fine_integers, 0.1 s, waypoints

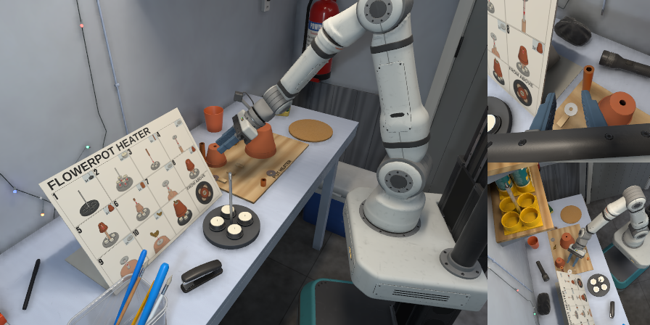R 567 -118 935, 74 23 -64, 30 -96 0, 35. Camera 366 763 1500, 12 -81 -57, -99 -15 0
56750,-11811,93475,-27006,-4085,-12762,3548

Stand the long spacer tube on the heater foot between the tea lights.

58130,-14846,90460,-27297,-3514,-12750,3548
